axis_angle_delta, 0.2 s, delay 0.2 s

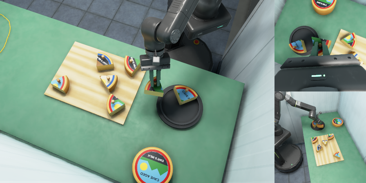R 424 -475 1007, 51 -16 -84, -29 -96 0, 13. Camera 744 -684 1826, -35 14 -92, 38 92 0

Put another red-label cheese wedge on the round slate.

position: 2.6 5.7 -0.9; rotation: -0.01 -0.06 1.00 4.6; gripper: 1.1
